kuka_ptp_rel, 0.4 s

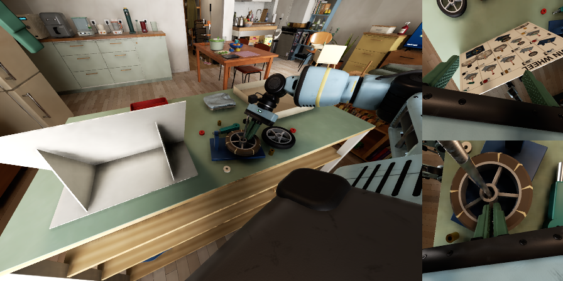R joints -28 103 48 92 130 -75 90, 460 -425 50, -4 54 -84, 100 7 0, 5. L joints 157 -1 -102 25 -57 100 -19, 637 63 390, 18 -22 -96, -77 -64 0, 110. Torso joints 344. Base. Camera 201 -49 430, 59 -43 -68, -59 -81 0

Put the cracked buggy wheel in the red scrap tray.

R: PTP_REL {A1 4.10, A2 -0.64, A3 0.92, A4 0.58, A5 -0.17, A6 -4.08, A7 2.81}
R: GRIP(0.0)
L: PTP_REL {A1 0.08, A2 0.24, A3 0.03, A4 0.49, A5 0.03, A6 -0.11, A7 0.21}
